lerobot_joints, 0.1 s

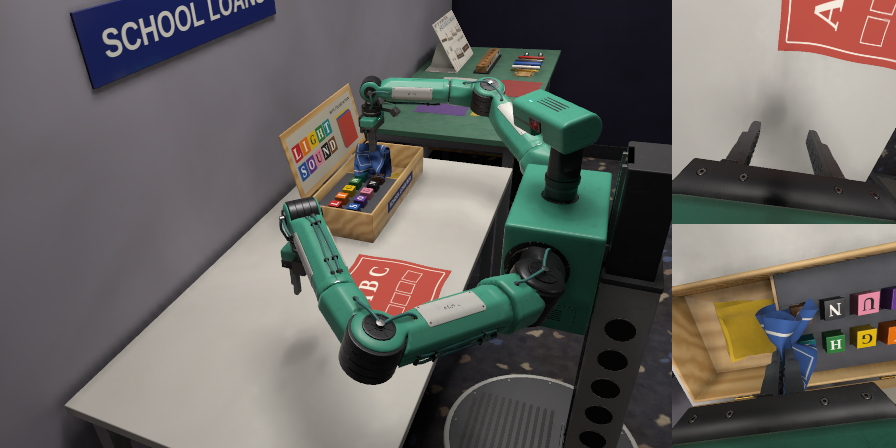R joints 121 46 -118 67 -69 93 16, 689 -438 181, 0 0 -100, 0 100 0, 4. L joints 109 58 -93 105 103 -100 -42, 550 325 153, 0 1 -100, -100 -1 0, 60. Torso joints 462. Base. Camera 14 1220 961, 39 -76 -52, -91 -42 -7
{"right_j1.pos": 120.6, "right_j2.pos": 45.8, "right_j3.pos": -118.2, "right_j4.pos": 66.7, "right_j5.pos": -68.8, "right_j6.pos": 93.3, "right_j7.pos": 16.1, "right_grip.pos": 3, "left_j1.pos": 108.9, "left_j2.pos": 58.1, "left_j3.pos": -92.9, "left_j4.pos": 104.9, "left_j5.pos": 102.7, "left_j6.pos": -100.3, "left_j7.pos": -42.0, "left_grip.pos": 54, "t1.pos": 461.5, "forward.pos": 0.0, "left.pos": 0.0, "turn_left.pos": 0.0}

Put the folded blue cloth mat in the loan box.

{"right_j1.pos": 119.4, "right_j2.pos": 47.1, "right_j3.pos": -118.5, "right_j4.pos": 67.2, "right_j5.pos": -69.6, "right_j6.pos": 91.9, "right_j7.pos": 15.4, "right_grip.pos": 2, "left_j1.pos": 108.9, "left_j2.pos": 58.1, "left_j3.pos": -92.9, "left_j4.pos": 104.9, "left_j5.pos": 102.7, "left_j6.pos": -100.4, "left_j7.pos": -42.0, "left_grip.pos": 54, "t1.pos": 461.5, "forward.pos": 0.0, "left.pos": -0.1, "turn_left.pos": 0.0}
